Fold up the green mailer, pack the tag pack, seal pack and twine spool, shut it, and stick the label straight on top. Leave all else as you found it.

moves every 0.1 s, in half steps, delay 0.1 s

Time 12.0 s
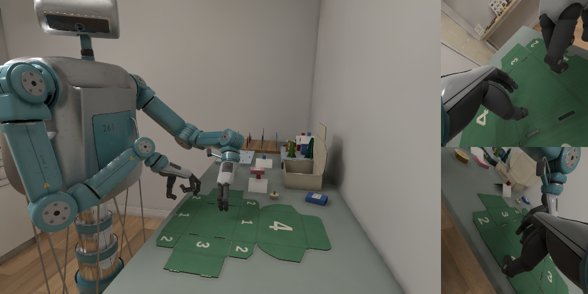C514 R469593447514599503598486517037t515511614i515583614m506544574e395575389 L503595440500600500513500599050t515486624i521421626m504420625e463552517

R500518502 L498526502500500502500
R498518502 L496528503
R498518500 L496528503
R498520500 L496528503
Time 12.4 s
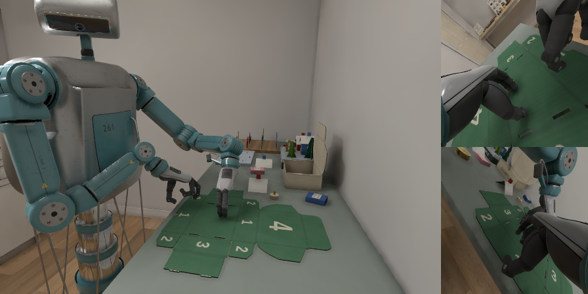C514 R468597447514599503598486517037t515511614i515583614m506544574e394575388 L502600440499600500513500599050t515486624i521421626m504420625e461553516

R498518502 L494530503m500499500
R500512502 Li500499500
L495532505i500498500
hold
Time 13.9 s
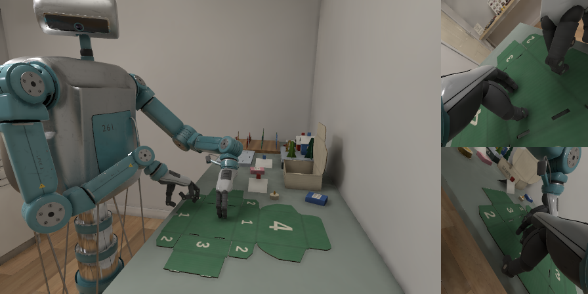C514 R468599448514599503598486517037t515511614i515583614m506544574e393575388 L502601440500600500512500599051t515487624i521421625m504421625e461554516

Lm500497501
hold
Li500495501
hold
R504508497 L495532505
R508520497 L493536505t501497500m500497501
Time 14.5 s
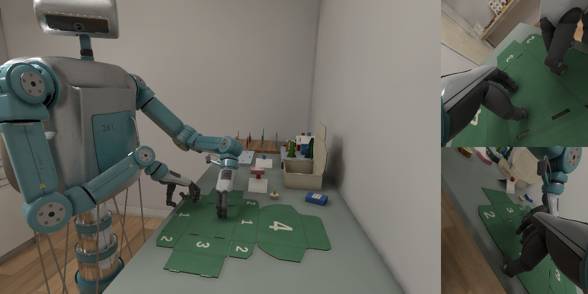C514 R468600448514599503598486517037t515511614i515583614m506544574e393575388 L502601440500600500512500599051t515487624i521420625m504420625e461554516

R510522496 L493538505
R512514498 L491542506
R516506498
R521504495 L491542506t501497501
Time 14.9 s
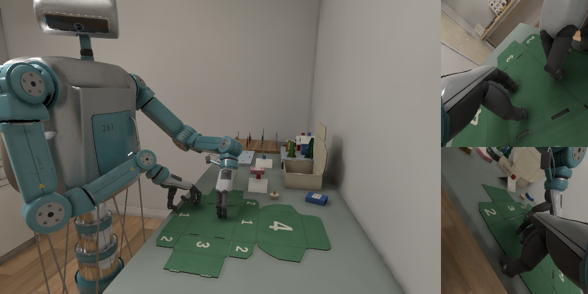C514 R469603447514599503598486517038t515511613i515583614m506544574e393575387 L502601440501600499512501599051t515486624i521420626m504420625e461554517

R519504495 Li501496500
R515506496t500501500 L491542506t502497501
R514504496
R512500496t499503499
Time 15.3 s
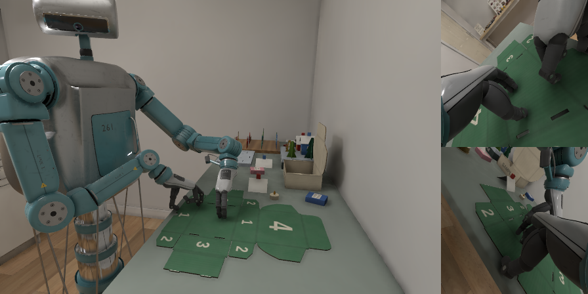C514 R471602447513599503598487517040t516508614i515583614m506544574e395575388 L501601440501600500512500599051t514486624i521420625m504420625e461554517

R512494496t498504499
R512490496500500498500 Lt503497500
R514484496t497506499
R514480496t497506498
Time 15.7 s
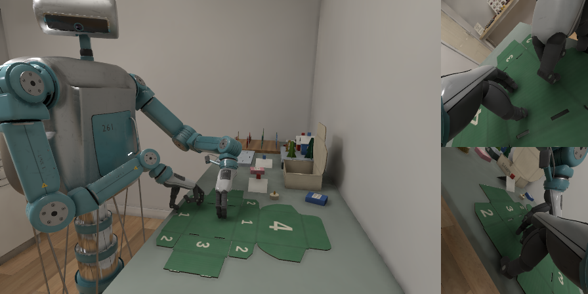C514 R472602447513599502598487517041t517508614i515583614m506544574e395575388 L501601440501600500512500599051t514486624i521420625m504420625e461554517

R517478495t496507498 Lt504497500
R519476495t496508497
R525472494
R529472493t495509496 Lt504497501i501497500
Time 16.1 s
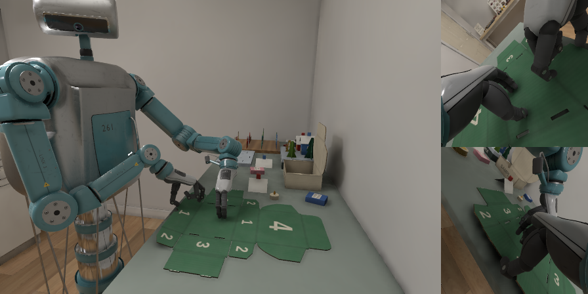C514 R472598447513599503598487517041t517507615i515583614m506544574e397575389 L501601440501600499512501599051t514486624i521420625m504420625e461554517

R529478493t495510496 Lm501498500
R525488494t495511496 Lt505497501
Rt495511496 Lm501499501
Rt495512495 Li501498501
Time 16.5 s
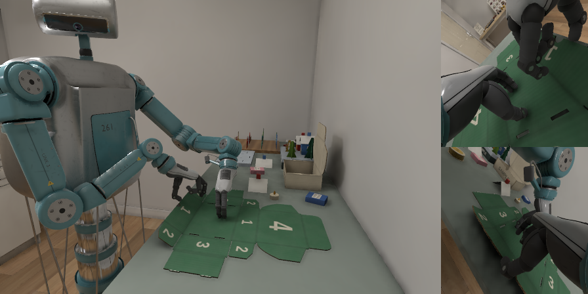C514 R474593447512599503598488517041t517507614i515583614m506544574e400574390 L501601440501600500512500599052t514486624i521419625m504419625e461554517

Rt495512495
Rt495512495 Lt506497501
R511504492t498505499i501495493
R492500489t500502500e489502481 Li501498500
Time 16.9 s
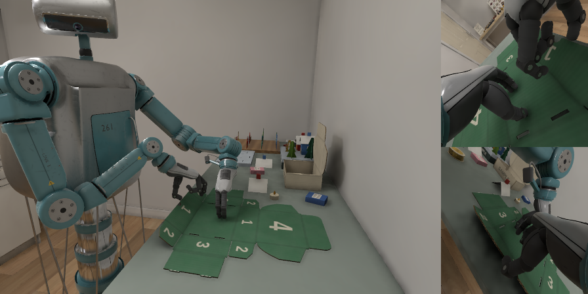C514 R474593447512599503598488517039t515510613i515583614m506544574e400574390 L501601440501600499512500599052t514487624i521420626m505420625e461554517

R476508477499502496500t500500501i501495495
R466524463500504498500t500502499i499499501 Lt506496500m499500500
R466540451500508500500t501507497i500496501m500500498 Lt506496500
R471546444500512500500t501504494i500499499m500499500
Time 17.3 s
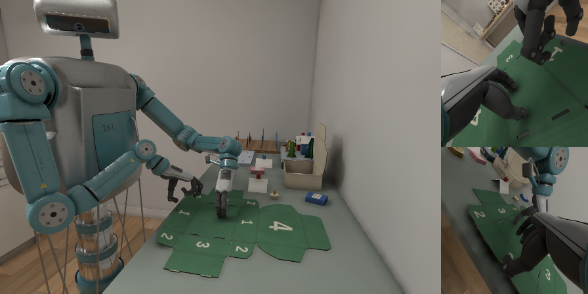C514 R470594442514599502598486515034t515512613i516577608m506544574e395575385 L502601440501600500513500599052t515487625i521420625m505420625e461554516

R476542435500514500500t501503495
R485532415500518500500t500499500i501498498
R503522418500518502500t500501499i500501500
R524512448500514502500e504492475 Li501499501
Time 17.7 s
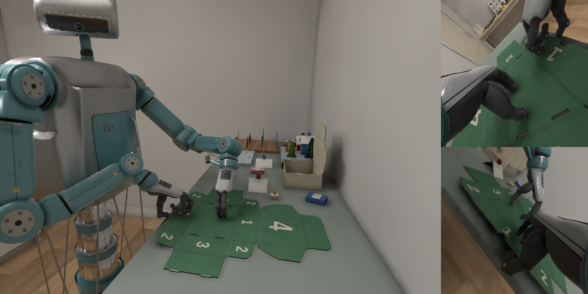C514 R464603428514599501599486504027t516517608i516576607m506543574e383574375 L502601440501600500513500599052t515487624i521420625m504420625e461554516

R535496476500508500500m500501500
R537472488498506500500 Lt507495500
R537458492500506500500t500500499
R545456491500508500500 Li500499500
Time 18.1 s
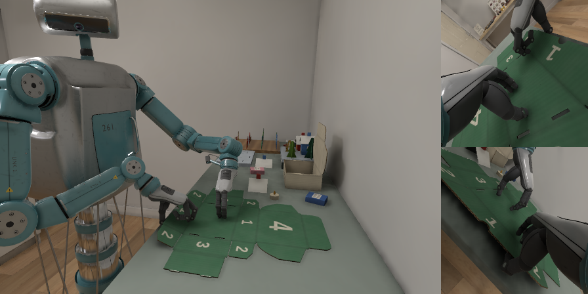C514 R469602420514599500599486497028t516517607i516576607m506544574e385573372 L502601440501600499513500599052t515487624i522420626m504420625e461554516

R555466487500508500500t500502498
R561478486500508500500
R563492486500508500500
R559506487500506500500t499502499
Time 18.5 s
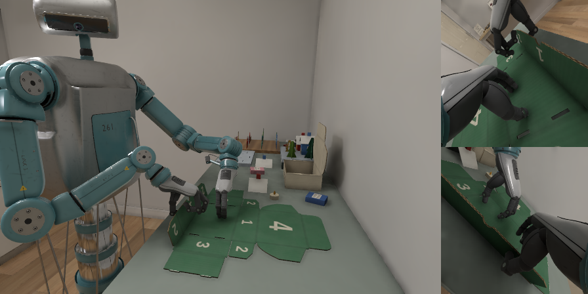C514 R478594418514599499599486491028t517517607i516577607m506544574e394573375 L502601440501600499513500599052t515487624i521420625m504420625e461554516

R551514488500506500500 Lm500500501
R541516490
R531514493500504500500 Lt507494501i500500501
R519512495 Lm500501501
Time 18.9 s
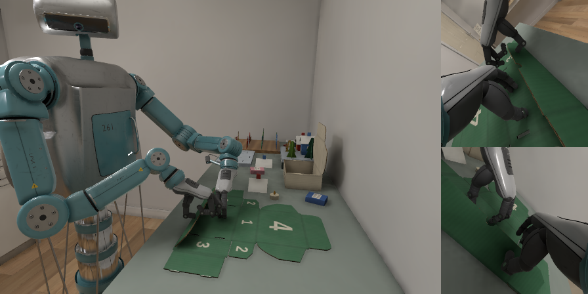C514 R488596415514599499598486487028t516518606i516577607m506544574e400572377 L502601440501600499513500599052t515487624i521420625m504420625e461554516

R503504495500494500500
R483494495498480500500
R462490488498468500500e474490437 Lt507494500
R447494482500462500500
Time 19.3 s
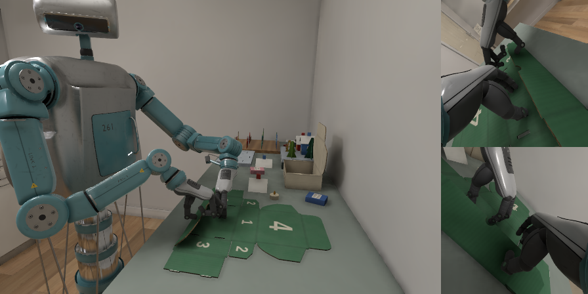C514 R487596415513599499599487492027t517518606i516577607m506544574e400572375 L502600440501600499513500599051t515487625i521420626m504420626e461554516

R445506470500460500500 Li500500499m500500499
R451516459500460500500t499500500 Lt507494499
R462524453500460502500
R477528455500462502500t499499500
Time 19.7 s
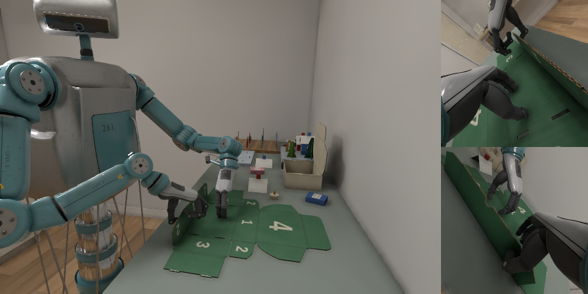C514 R476596409514599502597486520026t516519606i516577607m506544574e391567358 L502601440501600500513500599052t515487625i521420625m504420625e461554516

R488528463500462502500t500499500
R494528473502462500500 Lt508493500
R499522482502470500500 Lm501500501
R503512491t501499500 Li499501501
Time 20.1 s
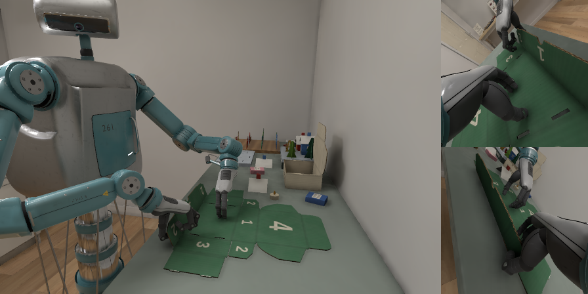C514 R472601402513599506587486547027t515518606i516577607m506544574e388557343 L502601440501600500513500599052t515487624i521420625m504420625e461554516

R502504500500496502500
R502502500 Lt507492501
Lt508492501
Lm500500501
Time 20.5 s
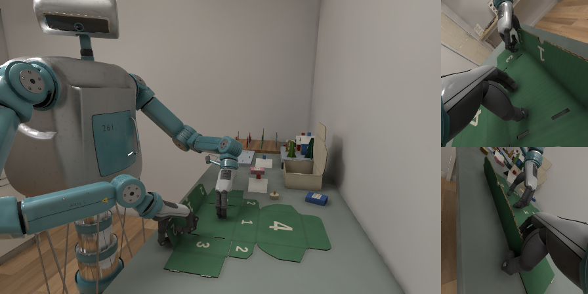C514 R472603401512599507584486552027t516518606i516577607m506544574e389554341 L502601440501600499513501599052t515487624i521420625m504420625e461554516

R504502499500496500500
R508502501500488500500
R512502498500482500500 Lt508492500
R514502498500478500500
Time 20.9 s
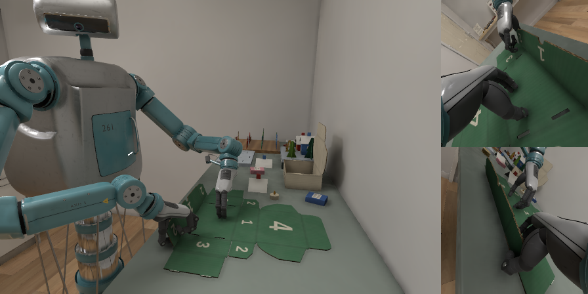C514 R472603401512599508582486555027t516518606i516577607m506544574e390554340 L502601440501600500513500599051t515487625i521420625m504420625e461554516

R519498503500474502500
R534490511500470502500
R544486519500466500500
R543486532500462500500t499500500
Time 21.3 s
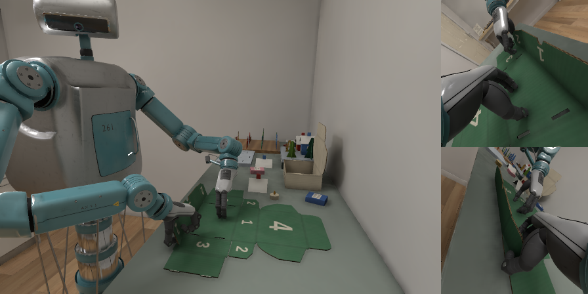C514 R476602401510599509570487570028t516518606i516577607m506544574e398550338 L501601440501600500513500599051t515487625i521420625m504420625e461554516

R535488541500462500500 Lt508492499m499500500
R526492549500462500500
R516496550500464502500 Lt508491499i500501500
R510498551500470502500
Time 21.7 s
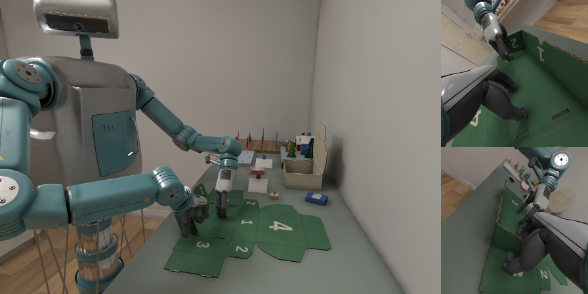C514 R483599410507599512548486587028t515517606i516577607m506544574e411549343 L501601440501600499513500599051t515487624i521420625m504420625e461554516

R504502550500476500500
R496506549502480500500t501501500m500499499
R487512547502484500500t501502499 L491542507
R484512537500488500500 Lt509491500i500502501
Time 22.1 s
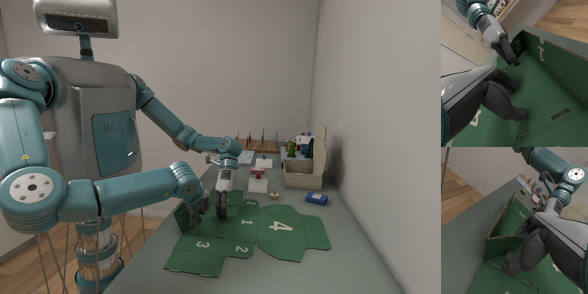C514 R483599420504599513530486594029t515517607i516577607m506544574e419550349 L502601440501600499513501599051t515487624i521420625m504420625e461554516

R482512527500492500500t501501500 Lm500500501
R487510518t501501500
R497496507
R511470494 Li500502500
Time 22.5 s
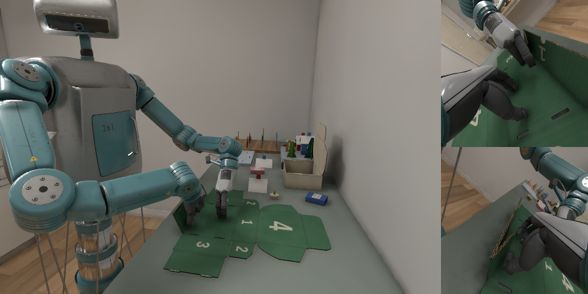C514 R480601427504599513524486596027t516518607i516577607m506544574e420552352 L502601440501600499513501599051t515487624i521420626m504420626e461554517

R522448488
R526442486
R520442473e515468479 Lt509490500
R506442446t500499500 Lm501499500
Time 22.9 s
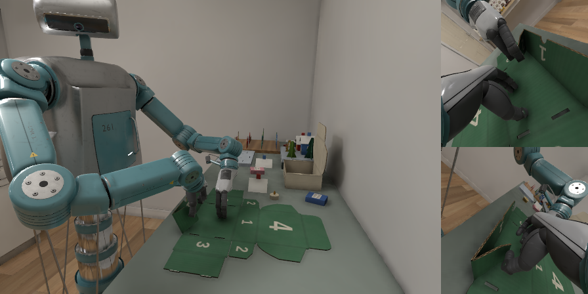C514 R483592425504599513524486596027t517518606i516577607m506544574e422548351 L502601440501600499513501599051t515487624i521420626m504420626e461554517

R495452420500498500500
R497474403 Li500503500
R504494396500498502500
R508512394500498502500
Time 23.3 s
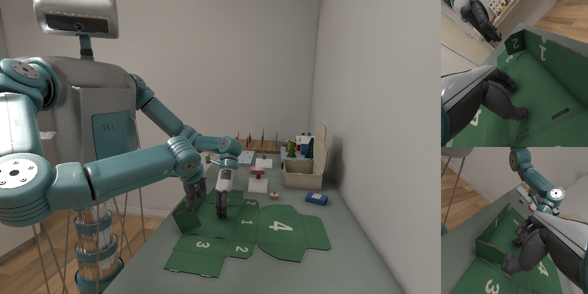C514 R482582410504599513523486596028t517517606i516577607m506544574e419541341 L502601440501600499513501599051t515486624i521420626m505420625e461554516

R510524395
R510536399500498500500 Lm499500500
R512548407
R513564417
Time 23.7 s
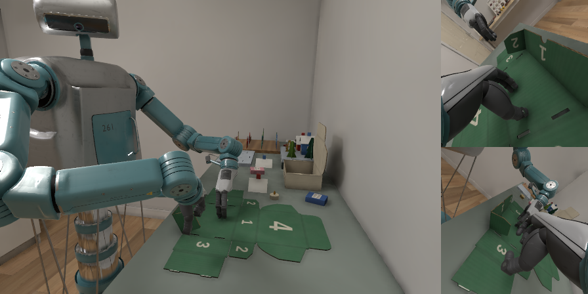C514 R483586388504599514522486596028t517517607i516577607m506544574e413539336 L502601440501600499513500599051t515486624i521420626m505420625e461554516

R514572435498498502500 Li499504499
R512564464
R510546486498498500500
R505524495
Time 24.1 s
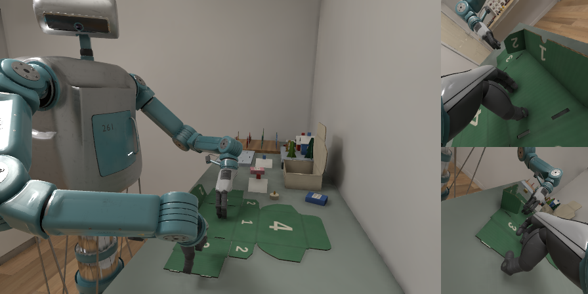C514 R485599374503599514521486597028t517517607i516577607m506544574e414542338 L502601440501600500513500599051t515486624i521420625m504420625e461554516

hold
hold
Li500503501
hold
hold
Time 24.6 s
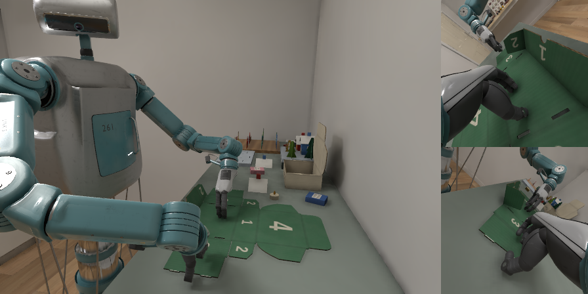C514 R486602374503599513521486597028t517517607i516577607m506544574e414543339 L502601440501600500513500599051t515486624i521421625m504420625e461554516

Li500502500
Li500502500
Lm501500500
hold
R502508502
R503520506
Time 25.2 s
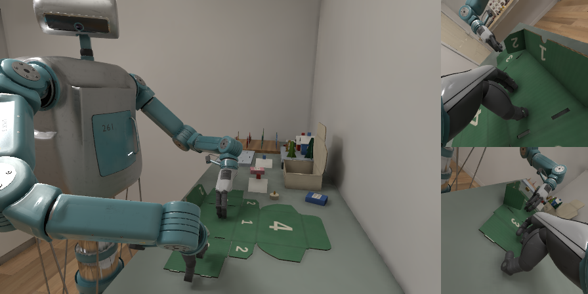C514 R486602374503599513521486597028t517517607i516577607m506544574e414543339 L502601440501600500513500599051t515486624i521421625m505420625e461554516

R503526508 Li500502500
R506518509 Lt508490499
R506508511
R505506517t499500500 Li500501501m499500501
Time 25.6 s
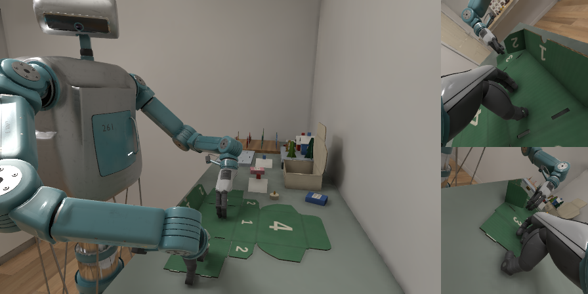C514 R486605375503599513521487597028t517517606i516577607m506544574e415544341 L502601440501600500513500599051t515486624i521421625m505420625e461554516

R505504519e504498501
R504502515t499501500
R504496512t499503499
R504486512 Lt505493500
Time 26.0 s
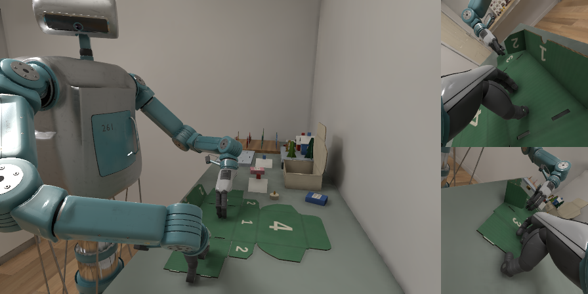C514 R486605376503599512521487597030t516515607i516577607m506544574e416543341 L501601440501600499513501599046t518483624i520422626m504421625e461554516

R504476515t499505498 Lt503495500i501499500
R505468519 Lm500498500
R508466525t499506497 Lt501498500i501498500
R509466533 L491542507502500502500t500499501m500497501
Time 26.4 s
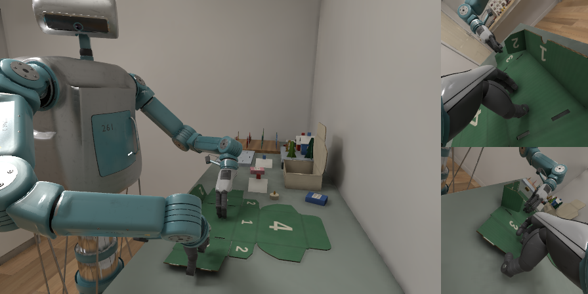C514 R486599377503599512521487597031t516514608i516577607m506544574e415542339 L501601440501600499512501599045t520481624i521422625m504421625e461554517

R510468541t499507496 Lt499500501
R509474547 Lt498501502i501497501m500497501
R514480536t498507497
R522486509 Lt497502501i502497501
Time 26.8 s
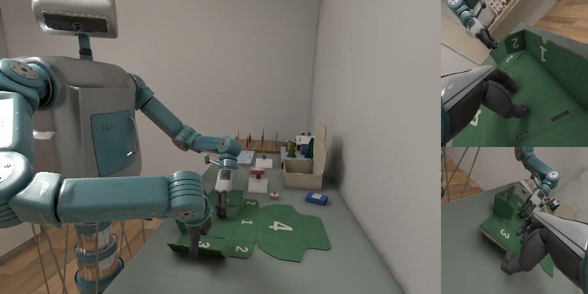C514 R488591382503599512521487597026t517519606i516577607m506544574e416540338 L501601440501600499512500599045t518482624i521421625m504421625e460554517

R545490487502504502500 Lt497504500
R581492489502516500500t500498501
R600510505502524500500t501496502 Lt496506501i501498500
R598540519500528500500t501496502 Lt495506501
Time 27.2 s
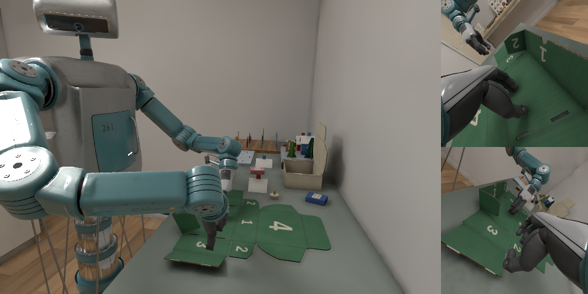C514 R500589382504599513528486595024t515521605i516577607m506544574e423539343 L501601440501600499512501599046t518482624i521421626m504420625e460554517

R579558524498530500500 Lt495507501
R550560522500530498500 Lt494508501
R527546516500524498500t500499500 Lt493509501
hold
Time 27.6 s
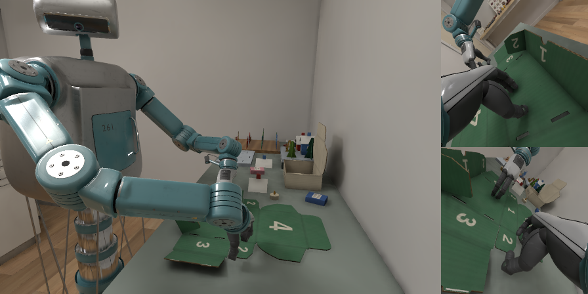C514 R513600386506599513547486587027t516518606i516577607m506544574e433541355 L501601440501600499512500599046t518482624i521421625m504420625e460554517

R504508501 Lt493510500
Lt493510500
Lt492511500
Lt492511500i500497500
Lt492512500
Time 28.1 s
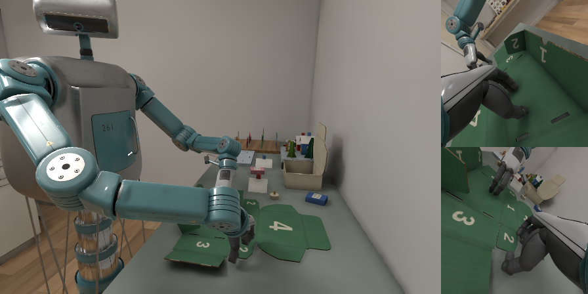C514 R513601387507599512549486586028t516517606i516577607m506544574e433542355 L501601439500600500512500599047t517483624i521421625m504421625e460554516

Lt491512500i500496500
Lt491513500
Lm501497501
Lt491514500
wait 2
R506506501 Lt491514499
Lt491515499
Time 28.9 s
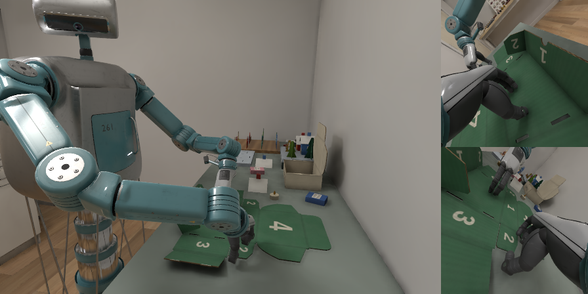C514 R513601387507599512549486586028t516517606i516577607m506544574e432542355 L500601439501600500512500599049t516484625i521419625m504421625e460554516

Li500498501m500496501
R504502501 Lt490515499
Li500499500
R504504501
